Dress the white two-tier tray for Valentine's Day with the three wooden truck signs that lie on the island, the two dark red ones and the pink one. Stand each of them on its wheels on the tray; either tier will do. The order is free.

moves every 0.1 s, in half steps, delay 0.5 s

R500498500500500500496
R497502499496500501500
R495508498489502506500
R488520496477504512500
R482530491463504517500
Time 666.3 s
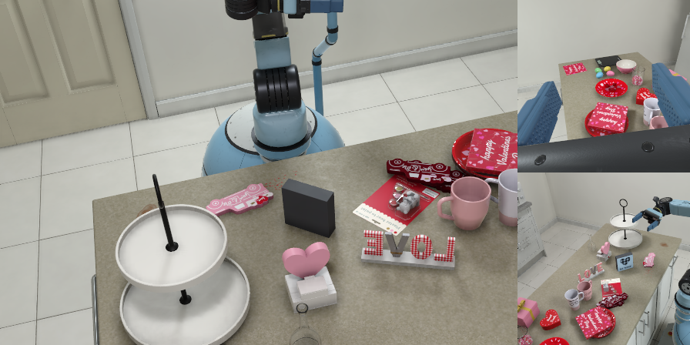C540 R528703635599507491492484402094e477692751

R476538487457504521500
R476540487454502526500
R475542488454502526500
R474542486455500528500
R475542488455498530500
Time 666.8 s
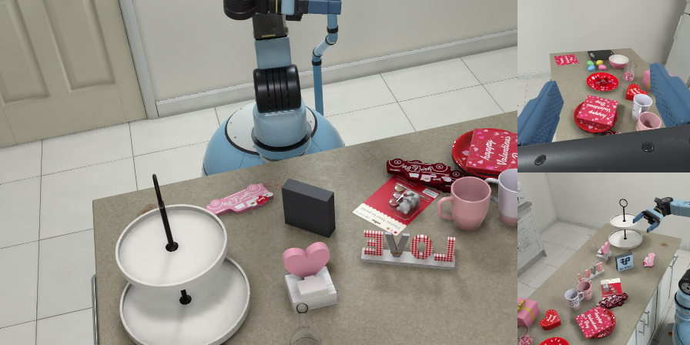C540 R525707634598513488492468406090e478692752

R475544488455498530500
R472544486455496530500
R472542486458494531500
R474542486459492533500
R473542488459492535500
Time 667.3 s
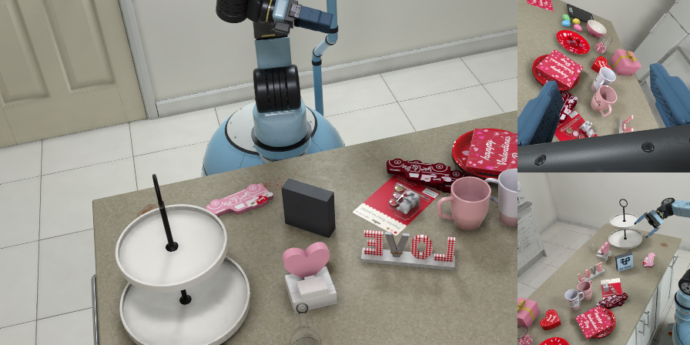C540 R519719630593529478505431428090e479692753

R472544486462490536500
R472544486464488536500
R472544486464488536500
R471542489464486538500
R470542487467484539500e504500499
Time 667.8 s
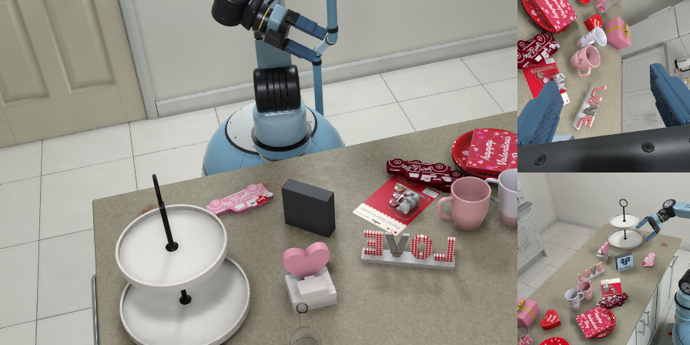C540 R511731626584545468532413462090e478693754

R469544485469482540500
R470544487469482540500
R470544487471480540500
R471544489474478541500
R470544487476478542500
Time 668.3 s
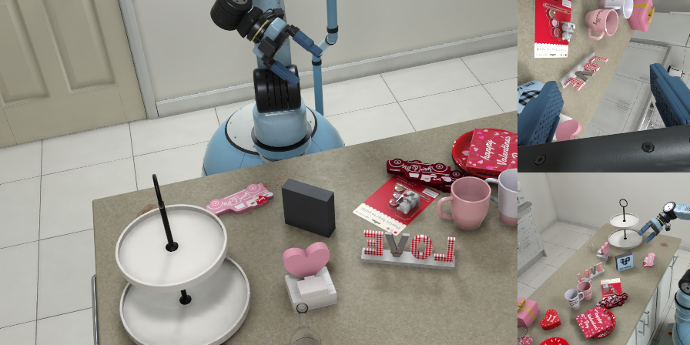C540 R504744623571559461563422497090e478693755

R469542490478476541500
R468542488479474543500
R469544490481474543500
R471544489485472543500
R468544488487472543500
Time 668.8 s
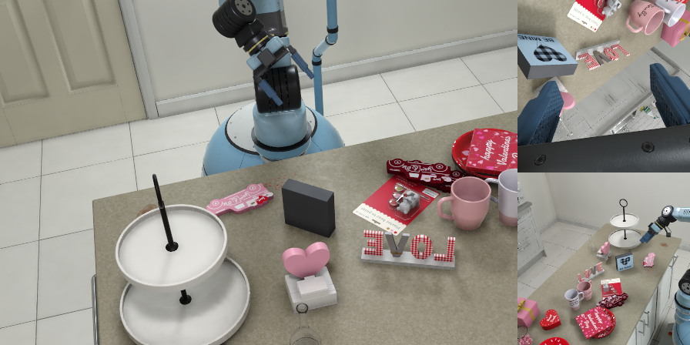C540 R496756619554572456584454528090e477693753

R468544488489470542500
R469542490492470543500
R469544490493468542500
R469544490495468542500
R466542488497468541500
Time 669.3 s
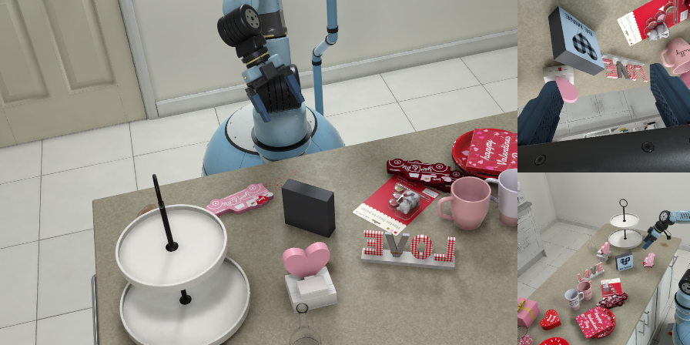C540 R487769616535582455583495555090e475691749

R467542490500466542500
R467542490504466541500
R469544490505466540500
R469544490507464540500
R468542492510464537500
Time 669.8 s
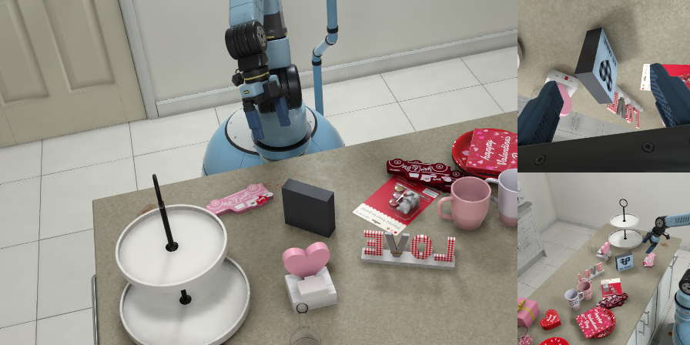C540 R479781612515589458558527577090e476688741

R468542492512464536500
R468542492514464535500
R470542491517464537500
R467544490520464533500
R467548490521464531500
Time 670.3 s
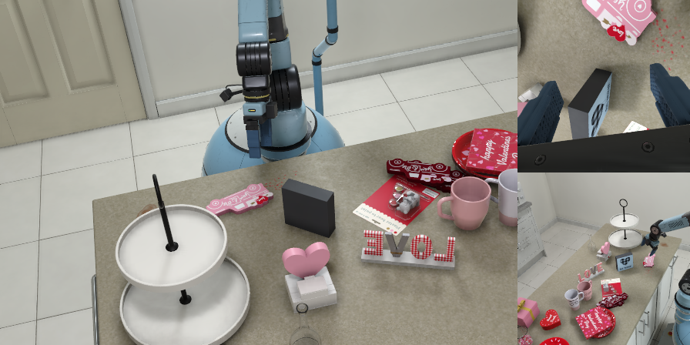C540 R470793610494593464517536592090e478684728

R466558488522466528500
R466568488522468526500
R471564491517476519500
R479546495511484513500
R487526498507492508500
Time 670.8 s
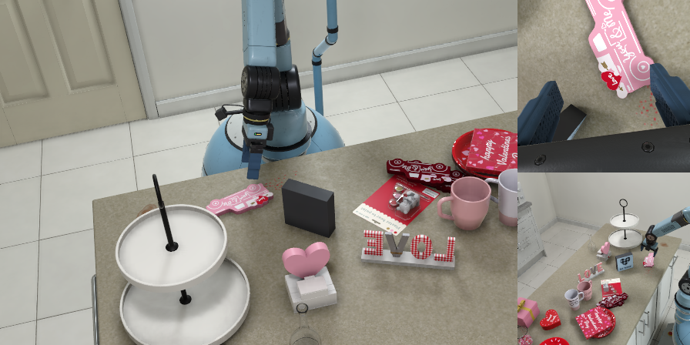C540 R462805607477594474479522595090e480682713

hold
hold
hold
hold
hold
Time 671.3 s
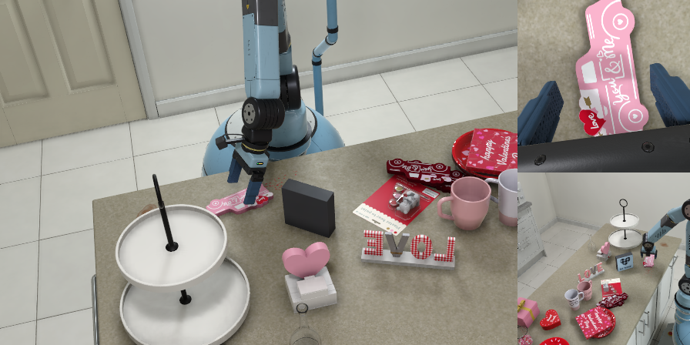C540 R455820605465592482455501589090e482682690

R501496502
hold
hold
hold
R498500501
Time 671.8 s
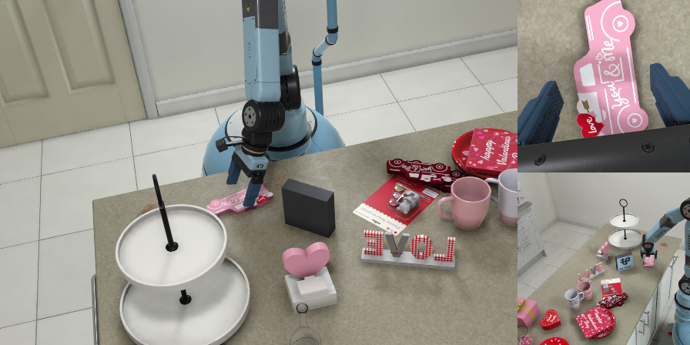C540 R455821605464592482455500589090e482683688

R497504499
R497508499
R497508499
R496508499
R496508499
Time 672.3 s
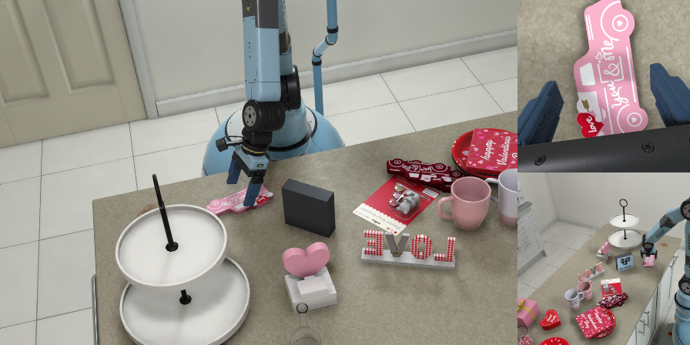C540 R455821605464592482455500589090e482683688

R497508499
R497508499
R498510501
R500510500
R500508500
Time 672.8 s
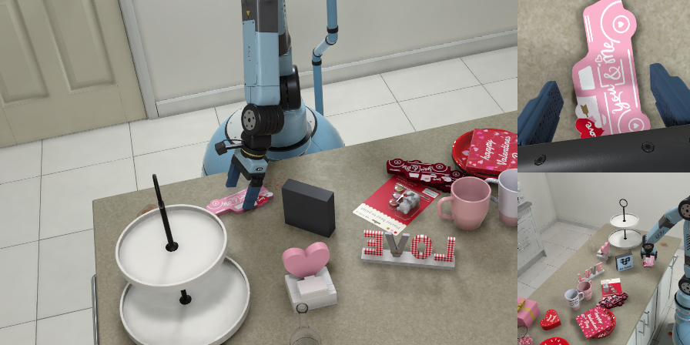C540 R454823604464592482455500589090e482683684

R500508500
R501508502
R500510500
R500510500
R500498500
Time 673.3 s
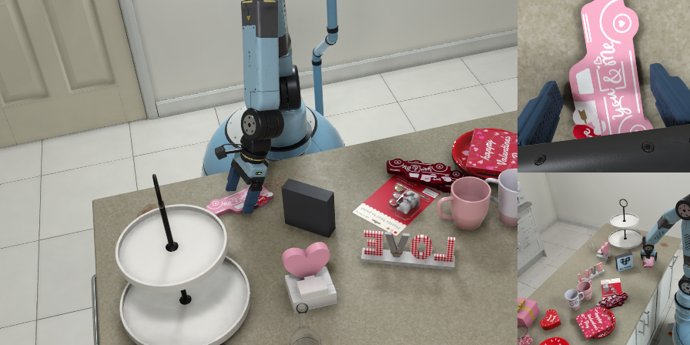C540 R453827604464592482455500589090e482684681

hold
hold
hold
R498498501
hold
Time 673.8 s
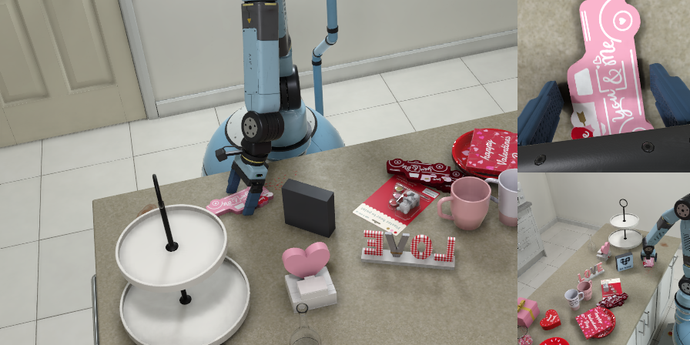C540 R454828604464592482455500589090e482684680

R498498501500500500460
R500498500500500500460
R501498502500500500460
R501498502500500500460
R499498503500500500460
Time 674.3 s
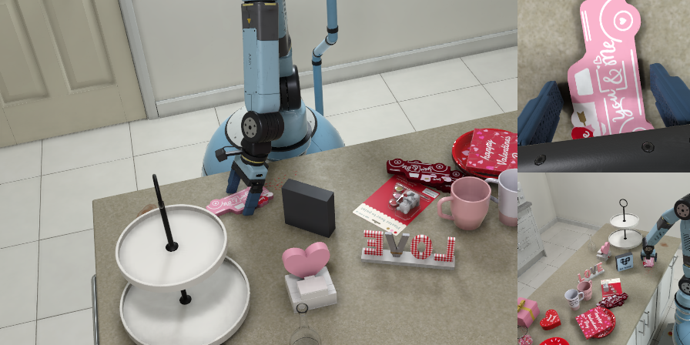C540 R454828604465592482455500589090e482684680

R498498501500500500490
R500498500500500500490
R500498500500500500490
hold
hold
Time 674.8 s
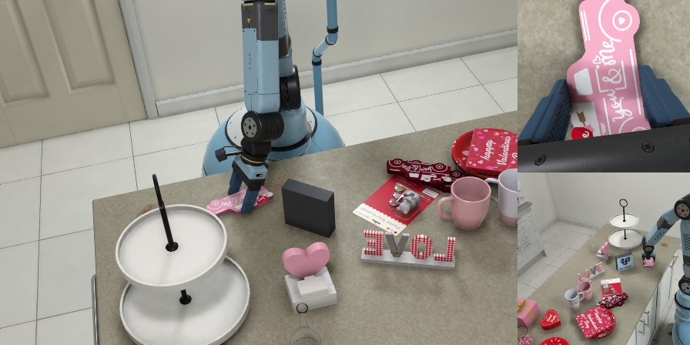C540 R454828604465592482455500589068e482684680

hold
hold
R500490500
R500480500
R497468503500504500500
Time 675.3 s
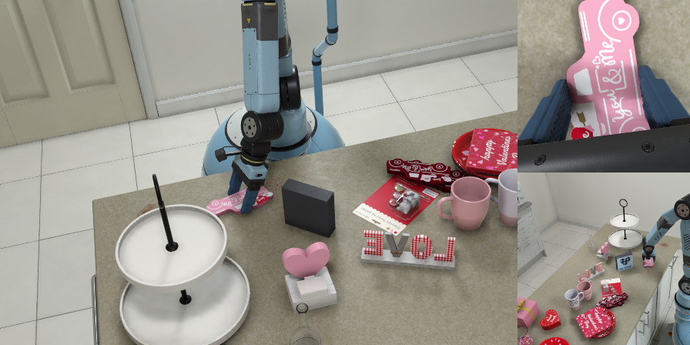C540 R453828604465592482455500589068e482684680

R491460505499510498500
R486458507499518496500
R479460512500526494500
R472470512500532494500
R469478513500534494500
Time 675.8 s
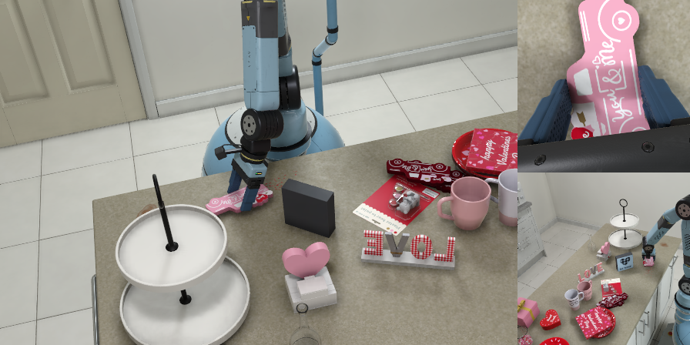C540 R453824604464592483456500590068e482683683

R469488513500536494500
R469492513499538492500
R470498512500538494500
R470498512500538494500
R469498513500538494500
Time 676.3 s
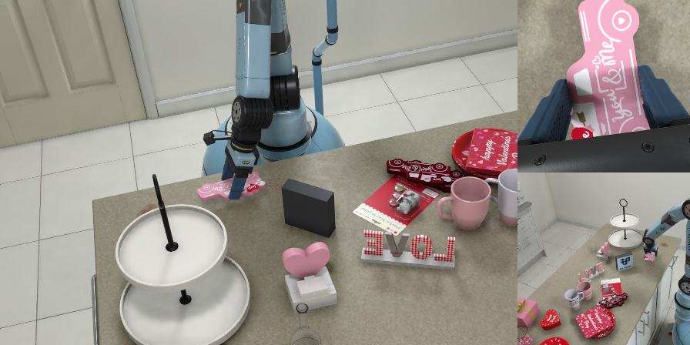C540 R447816607466594490479502598068e481682690

R469496513501538496500
R470496512501538497500
R470498512501538496500
R470498512499538496500
R469498513501538497500
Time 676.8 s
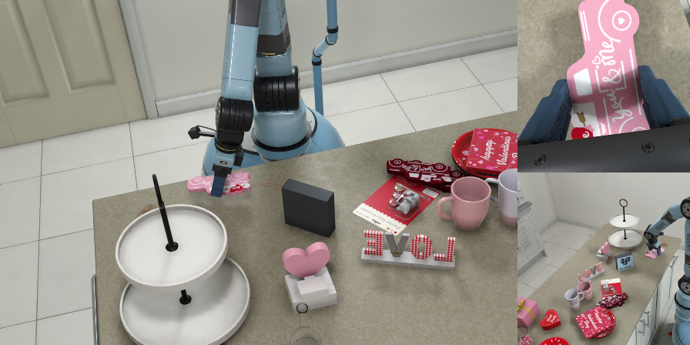C540 R439816610471596501514503599068e479683686

R470498512501538497500
R470498512501538497500
R470496512502538499500
R470498512504538499500
R470496510504538499500
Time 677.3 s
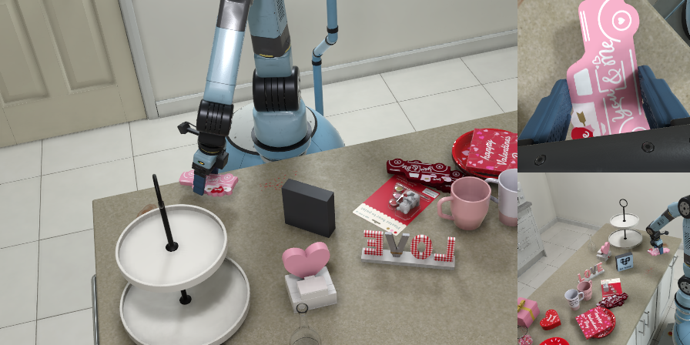C540 R431816613476597511548502587068e477684682

R470496510504538499500
R472498512504538499500
R470498512503538501500
R470496512504538501500
R470496510504538501500
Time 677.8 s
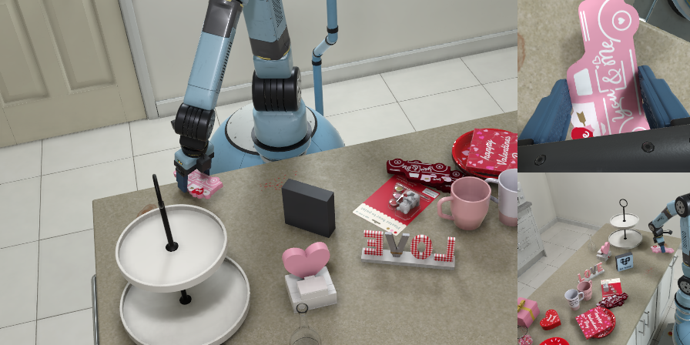C540 R423816616484597521576499565068e475685675

R470498512504538501500
R472498512506536500500
R472496512507536502500
R470498512507538502500
R469504515507538502500
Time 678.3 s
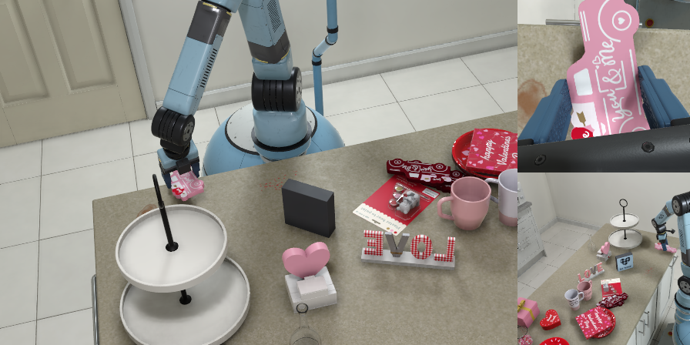C540 R415816619493596528594497533068e471687669

R468510517507536502500
R470518523507536502500
R471526527508532504500
R478532522505526502500
R483530519504518501500
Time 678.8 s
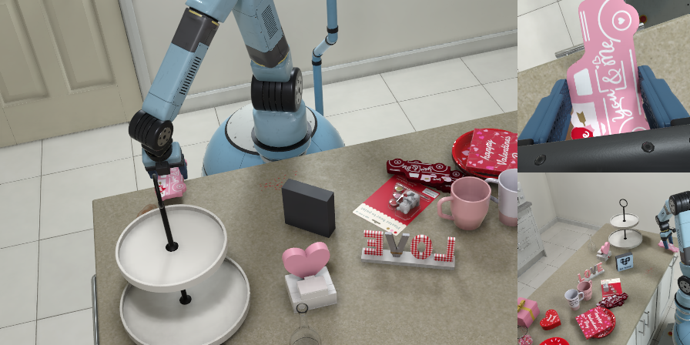C540 R407816622503594535600497499068e467690661

R489526510503510501500
R497522503
R501514502
R500508500
hold
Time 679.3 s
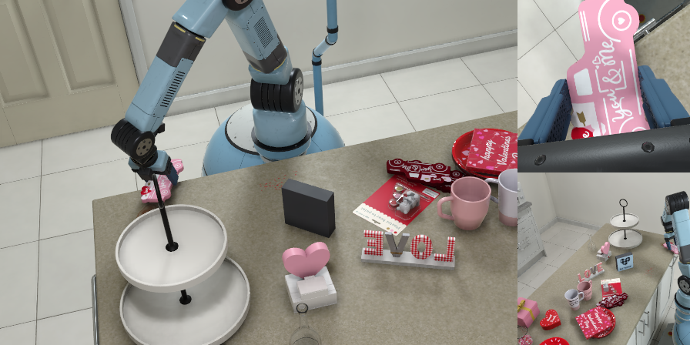C540 R400824628512592538596500472068e461695652

hold
hold
R501498502500500500516
hold
hold
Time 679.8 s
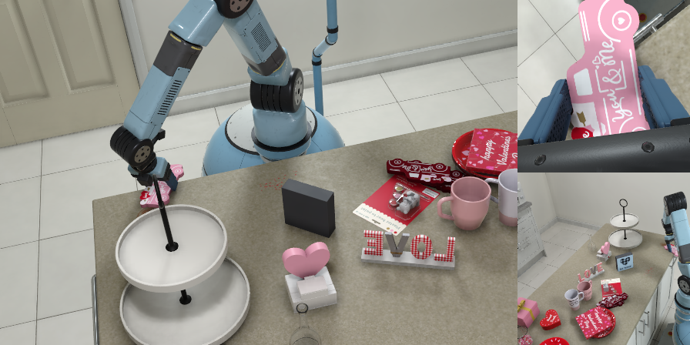C540 R400828628511592538596500471068e460696649

hold
hold
hold
hold
hold
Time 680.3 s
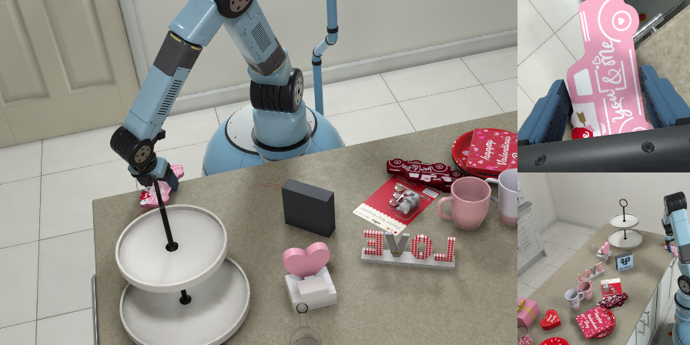C540 R400828628511592538596500471082e460696649

R498494501
R498490501
R499484503497502499500
R499480504494504496500
R498480507490506491500
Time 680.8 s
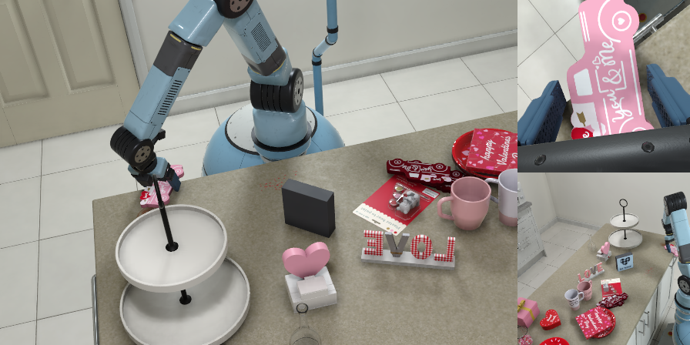C540 R400828628511592538596500471084e460696649

R499484509486510484500
R498488513480514479500
R495494516477516476500
R495498516474518475500
R494498515474518475500
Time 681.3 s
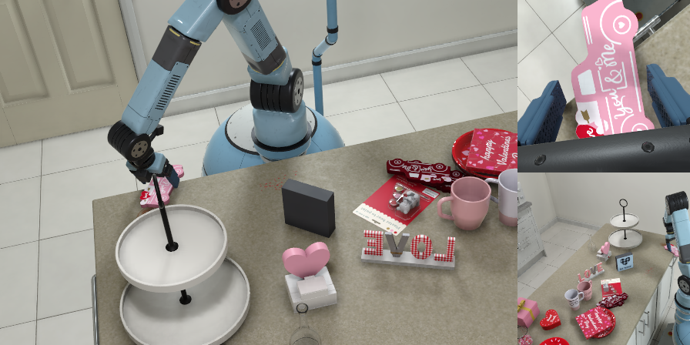C540 R400824629516593534595496468084e459694653

R495496516474516475500
R495496516475516477500
R495494516475518477500
R494494515474518475500
R494496515474516475500
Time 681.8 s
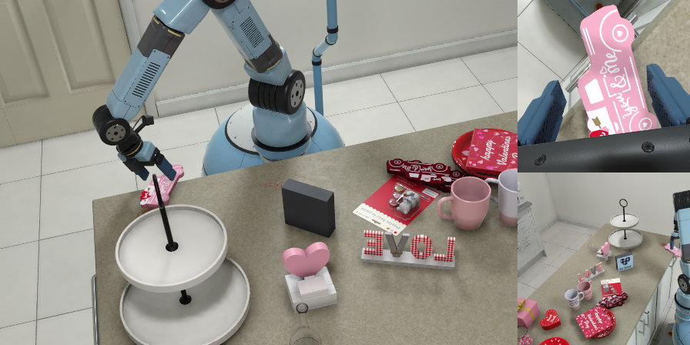C540 R399823633539591511586469459084e451694659

R497496516474516475500
R499498515474516475500
R501502515474516475500
R505506513476516472500
R505506513476516472500
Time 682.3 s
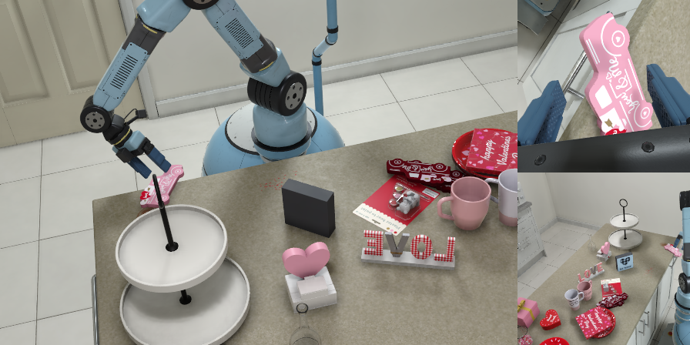C540 R397823636558580483569441458084e439696663

R504508511474514475500
R505506513474514475500
R507506514476514472500
R505506515476514472500
R503506514474512473500
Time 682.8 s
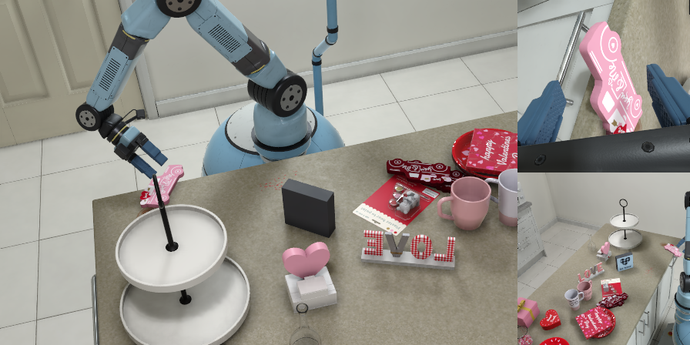C540 R398824640570557458546418465084e425702666

R503506514474512473500
R503506516476512474500
R503504514478510478500
R502504512483506482500e454536526
R501502508489504487500e467522533
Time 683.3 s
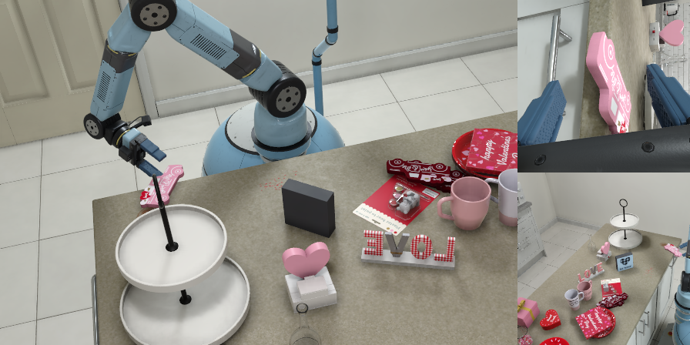C540 R399826644574527438520404482084e408712669

R499498504494502494500e481512524
hold
R500498500500500500500
hold
hold
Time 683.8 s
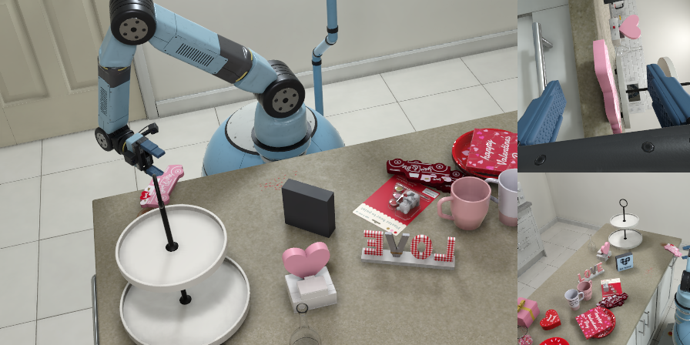C540 R400828647572503430502400498084e396722673

R508498493500500500460e500498506
R516498486500500500460e503494514
R528498476500500500460e505492513
R537498466500500500460e508492499
R536498464500500500460
R530498471500500500465
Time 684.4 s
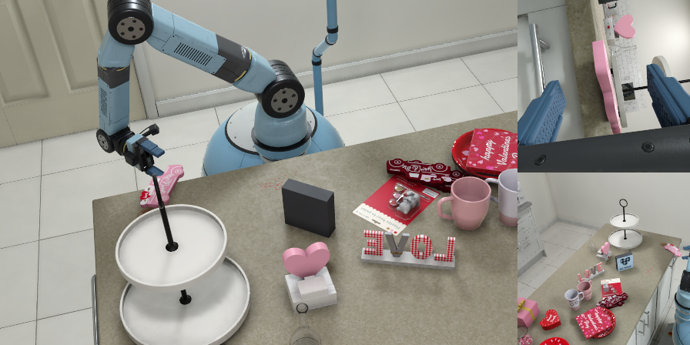C540 R400828647571500430500400500084e394723676

R521498480
R511498490
hold
hold
hold
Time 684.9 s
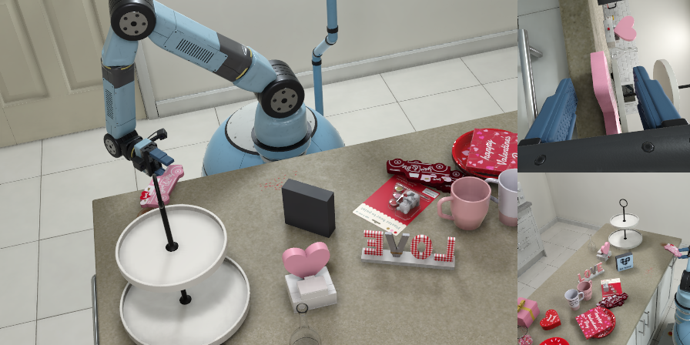C540 R408828639571500430500400500050e396721676

R500498500500500500472
hold
hold
hold
hold
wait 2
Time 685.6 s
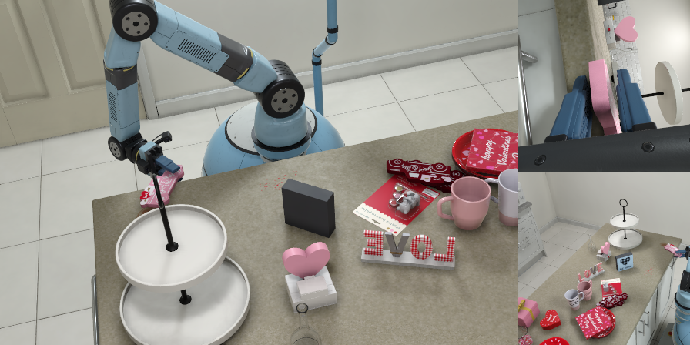C540 R410828637571500430500400500028e397720675

hold
R500490500
R502482499
R506472494501500504500
R511462488505498509500
R517454477510496518500
R522450467515496525500
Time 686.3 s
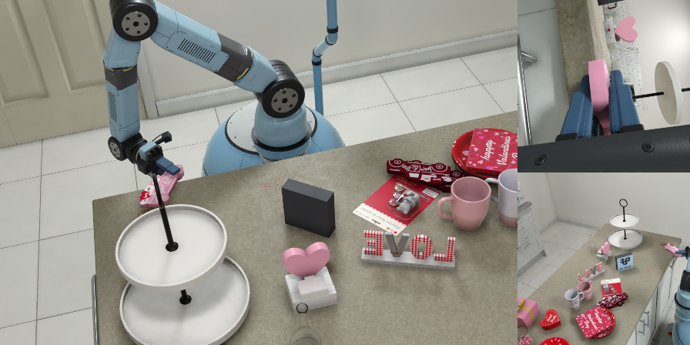C540 R410827637571500430500400500015e397720675

R528448459516494528500
R529448456517494532500
R531450454517494532500
R531448454516496535500
R529448454514496535500
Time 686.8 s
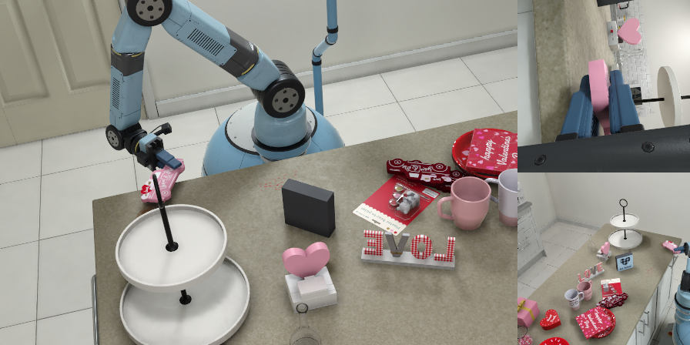C540 R414818632572514432512401492015e413706675

R529446454512494536500
R526448453512494536500
R527446455510496537500
R527446455510496537500
R526446453509496537500
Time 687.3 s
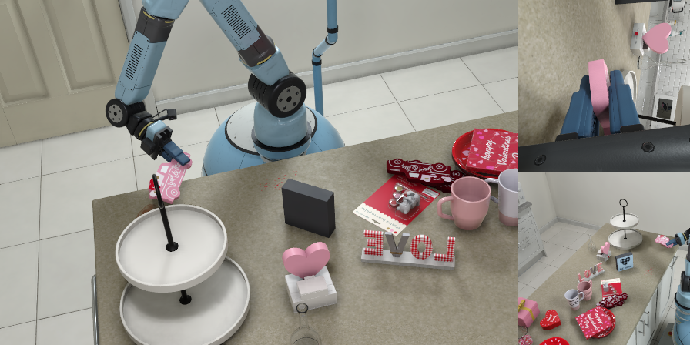C540 R421806620567543440539410480015e439692678

R526444453507496538500
R526444453506496536500
R525442451504494537500
R524442452503494539500
R524442454501496540500
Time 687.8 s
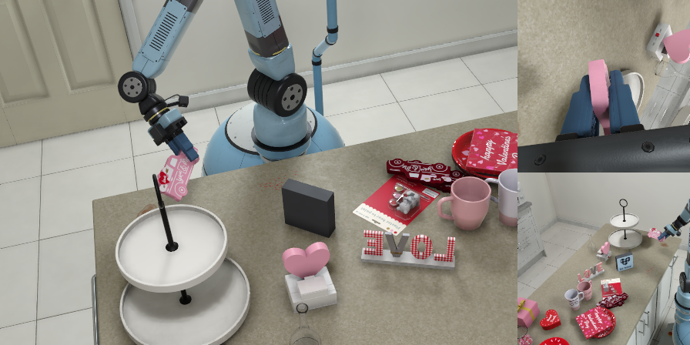C540 R428792608551570449567431473015e466684690

R523444450500496538500
R521448444499496534500
R518458437500498530500
R512474424500498523500
R505490411498498520500
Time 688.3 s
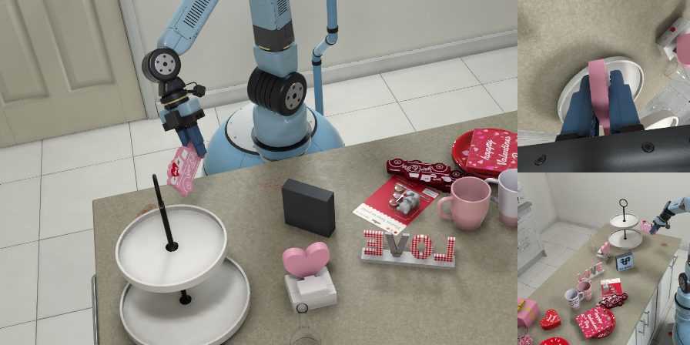C540 R436776593522586455589464474015e484682702

R500500403497498516500
R499506399498498511500
R498510395499498509500
R498512397499500509500
R498512403497500510500
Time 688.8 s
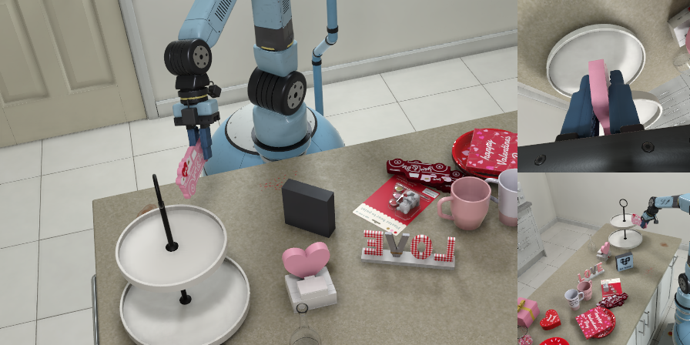C540 R440768574500590456596488476015e482682698

R498510414497498510500
R497512429e468518439
R498514444499500503500
R495512461
R499510473
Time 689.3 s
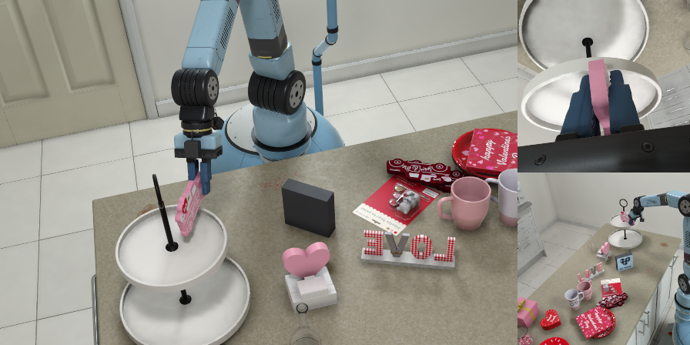C540 R440771547492589455597497477015e471685676

R497506484
R501502489
R501498496
R500498500
hold
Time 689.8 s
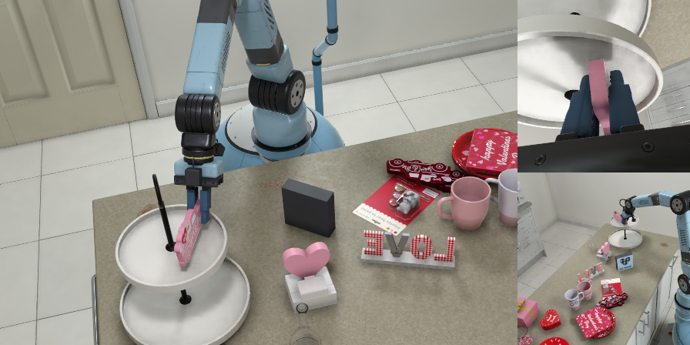C540 R439775533490588454598499478015e465689664

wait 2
R498500501
R498506501501500502500
R499508503
R501506502
R498506501
